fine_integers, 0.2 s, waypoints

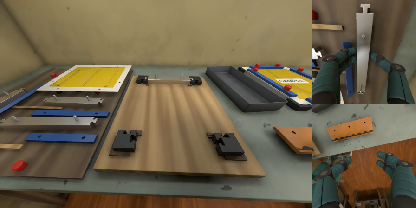R 333 -431 200, -1 0 -100, 1 -100 0, 59, tips 0 -39 146, 12 38 147, -12 38 147. L 263 566 33, 1 -4 -100, -16 99 -4, 33, tips 0 25 146, 12 -25 147, -12 -25 147. Base. Head 12 41. Camera 191 17 247, 74 15 -66, 20 -98 0
33307,-43148,19962,-31401,-101,80,5942,0,-3893,14554,1152,3759,14654,-1151,3759,14654,26316,56610,3269,-2566,31277,-595,3323,0,2516,14588,1152,-2495,14723,-1151,-2540,14684,0,0,0,2011,7220

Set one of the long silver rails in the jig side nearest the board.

33306,-43152,19960,-31401,-100,79,6042,0,-3952,14551,1151,3841,14656,-1151,3841,14656,26321,56613,3082,-2563,31269,-581,1247,0,1716,14288,1152,-1895,14523,-1151,-1940,14484,2,3,0,2013,7206
